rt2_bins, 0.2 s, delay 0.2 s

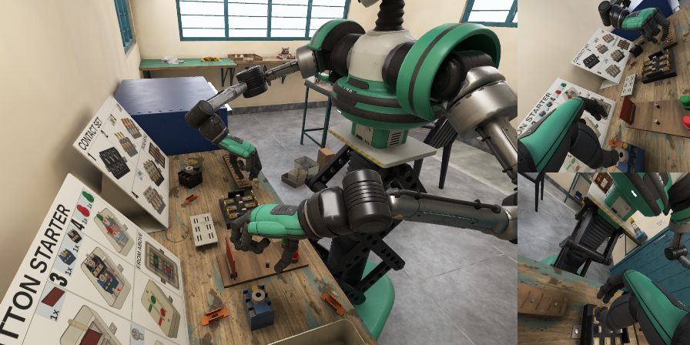R 401 -40 88, -7 10 -99, -92 37 11, 15, tips 15 32 124, 24 62 126, 6 61 125, -10 40 66, -21 40 59. L 481 305 135, 24 -9 -97, -61 76 -22, 63, tips 15 -7 124, 24 -84 125, 6 -87 125, -10 -40 66, -21 -39 60. Base. Camera 606 627 504, -30 -81 -50, -94 33 2

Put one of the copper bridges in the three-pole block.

0 134 112 132 139 133 82 216 128 128 128 128 128 128 128 128 128 128 128 128 128 128 128 155 130 115 136 142 87 173 128 124 128 128 130 128 128 133 128 128 128 128 128 128 128 128 128 128
